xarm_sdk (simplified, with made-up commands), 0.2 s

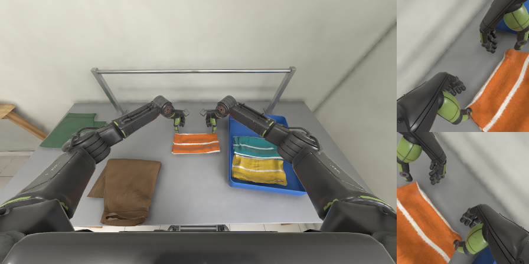R 590 -73 59, -22 0 -98, 92 34 -21, 45, tips 15 17 124, 21 77 125, 4 77 125, -13 77 122, -28 79 109. L 590 107 60, -21 1 -98, -92 34 20, 44, tips 15 -17 124, 21 -76 125, 4 -76 125, -13 -77 122, -28 -79 110. Base. Head 0 52. Camera 100 0 654, 61 0 -79, 0 -100 0
right.set_servo_cartesian([589.5, -72.8, 59.4, -168.0, -4.1, 109.4])
right.set_gripper_position(398)
right.move_thumb(14.8, 16.8, 124.2)
right.move_index(20.9, 76.9, 125.0)
right.move_middle(4.2, 76.7, 125.3)
right.move_ring(-12.8, 77.3, 121.6)
right.move_little(-27.9, 79.1, 109.5)
left.set_servo_cartesian([590.5, 106.7, 60.4, 168.5, -3.5, -109.3])
left.set_gripper_position(391)
left.move_thumb(14.6, -17.2, 123.9)
left.move_index(21.1, -76.3, 125.3)
left.move_middle(4.1, -76.5, 125.1)
left.move_ring(-12.9, -77.3, 121.7)
left.move_little(-27.5, -79.4, 109.5)
base.move(0.0, 0.0, 0.0)
head.move(0.0, 52.1)

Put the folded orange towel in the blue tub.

right.set_servo_cartesian([589.5, -73.5, 65.5, -169.8, -4.0, 109.5])
right.set_gripper_position(409)
right.move_thumb(14.9, 16.8, 124.2)
right.move_index(20.9, 77.6, 125.0)
right.move_ring(-12.7, 77.5, 121.6)
right.move_little(-27.8, 79.2, 109.4)
left.set_servo_cartesian([590.5, 106.4, 65.7, 170.0, -3.0, -109.4])
left.set_gripper_position(399)
left.move_thumb(14.8, -17.1, 123.9)
left.move_index(21.0, -76.8, 125.3)
left.move_middle(4.1, -76.9, 125.1)
left.move_ring(-12.8, -78.1, 121.8)
